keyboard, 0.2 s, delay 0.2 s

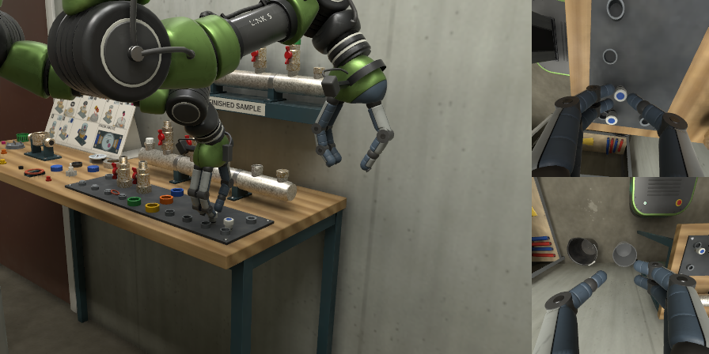R 135 180 751, -1 100 0, -84 0 54, 37, tips 0 -28 146, 12 27 147, -12 27 147. L -96 339 954, 0 100 0, 54 0 84, 17, tips 0 18 145, 12 -16 146, -12 -16 147. Base. Camera 375, 1 28 96, 100 -3 0

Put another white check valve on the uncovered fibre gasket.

L> x13 thumb 0 -3 0 index 0 3 0 middle 0 3 0
